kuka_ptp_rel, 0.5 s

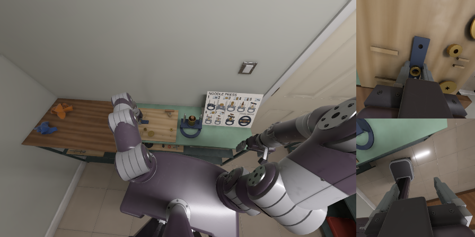R joints 28 -4 26 134 0 24 -28, 258 -292 332, 0 0 -100, 0 -100 0, 94. L joints 36 80 17 54 0 30 -116, 442 465 25, -1 -1 -100, -98 -17 1, 32. Torso joints 872. Camera 9 17 933, 51 12 -85, 23 -97 0

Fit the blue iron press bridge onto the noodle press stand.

R: PTP_REL {A1 0.26, A2 -0.02, A3 0.03, A4 0.06, A5 0.09, A6 -0.08, A7 -0.34}
L: PTP_REL {A1 -1.26, A2 -14.41, A3 4.02, A4 11.73, A5 0.03, A6 -1.39, A7 1.23}
L: GRIP(21.8)
